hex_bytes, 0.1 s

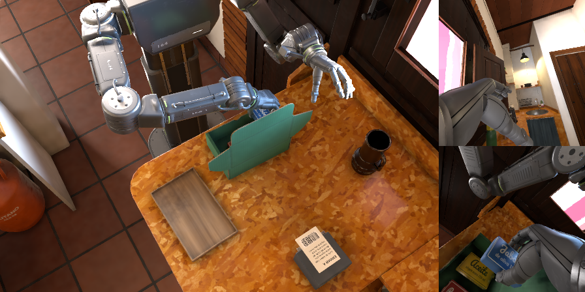R 77 1095 695, 0 100 0, 87 0 49, 48, tips 13 5 104, 18 65 105, 4 66 105, -10 66 103, -23 63 91. L 235 911 612, 0 44 -90, -58 73 36, 81, tips 13 10 103, 18 -89 104, 3 -90 105, -11 -90 102, -24 -88 86. Base. Camera 1307, -4 89 46, 100 5 0

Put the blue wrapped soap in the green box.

80A8078FE800800800962800800800800800800800800800800800800800800800800800800800800800000800800800800800800800800800800800800800800800800800800
